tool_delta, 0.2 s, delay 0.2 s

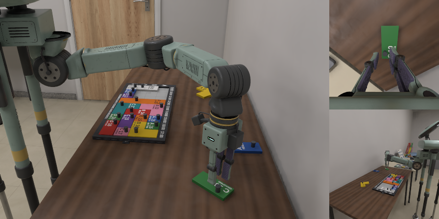R 134 452 553, -1 100 0, 72 0 70, 28. Base. Camera 517, 0 44 90, 100 -1 0

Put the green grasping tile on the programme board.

R496501501500500501500 B500500500
